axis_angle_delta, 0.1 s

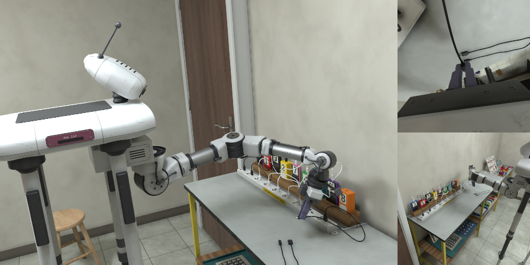R 734 -231 113, -35 15 -93, -42 -91 1, 9. Base. Camera -45 -1393 822, 32 91 -26, 93 -35 -10

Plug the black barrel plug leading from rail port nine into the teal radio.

position: 2.8 2.8 4.5; rotation: -0.40 -0.87 0.27 11.2; gripper: 0.0
base: 0.0 0.0 0.0
